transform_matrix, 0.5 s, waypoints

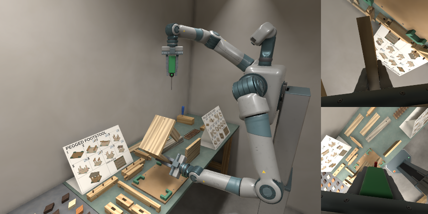R 548 152 668, 0 -1 -100, -82 -57 1, 42. L 495 354 179, 100 -1 0, 0 71 -70, 18. Base. Camera -95 1143 823, 56 -77 -31, -80 -59 1
right matrix: 0.568 -0.823 -0.001 0.548 -0.823 -0.568 -0.010 0.152 0.007 0.006 -1.000 0.668; gripper: 0.042
left matrix: -0.008 0.004 1.000 0.495 -0.701 0.714 -0.009 0.354 -0.714 -0.701 -0.003 0.179; gripper: 0.018
base: 0.000 0.000 0.000

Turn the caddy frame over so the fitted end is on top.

right matrix: 0.568 -0.823 0.000 0.547 -0.823 -0.568 -0.009 0.152 0.007 0.005 -1.000 0.669; gripper: 0.032
left matrix: -0.001 0.002 1.000 0.495 -0.381 0.925 -0.003 0.385 -0.925 -0.381 0.000 0.178; gripper: 0.000
